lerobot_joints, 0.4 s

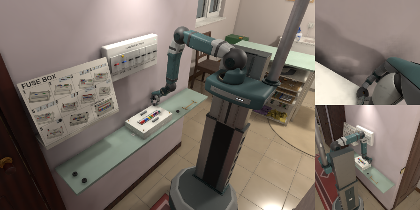R joints 91 75 103 -40 9, 55 -520 80, 11 -9 -99, -15 -99 7, 8, tips 12 30 124, 18 62 125, 7 45 63. Torso joints 888. Base. Camera 1018 341 936, -63 -54 -56, -66 75 3
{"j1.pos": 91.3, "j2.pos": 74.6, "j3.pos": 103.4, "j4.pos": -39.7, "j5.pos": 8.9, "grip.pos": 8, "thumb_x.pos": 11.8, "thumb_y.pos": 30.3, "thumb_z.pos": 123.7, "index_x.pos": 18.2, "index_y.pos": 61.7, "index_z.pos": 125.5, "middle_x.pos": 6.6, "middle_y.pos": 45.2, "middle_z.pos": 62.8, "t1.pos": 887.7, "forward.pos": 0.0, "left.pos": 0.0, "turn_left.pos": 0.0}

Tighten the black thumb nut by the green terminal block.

{"j1.pos": 92.3, "j2.pos": 75.9, "j3.pos": 104.2, "j4.pos": -44.0, "j5.pos": 23.4, "grip.pos": 0, "thumb_x.pos": 25.2, "thumb_y.pos": 58.4, "thumb_z.pos": 112.6, "index_x.pos": 20.2, "index_y.pos": 34.7, "index_z.pos": 113.3, "middle_x.pos": 6.6, "middle_y.pos": 45.2, "middle_z.pos": 62.7, "t1.pos": 887.8, "forward.pos": 0.0, "left.pos": 0.0, "turn_left.pos": 0.0}
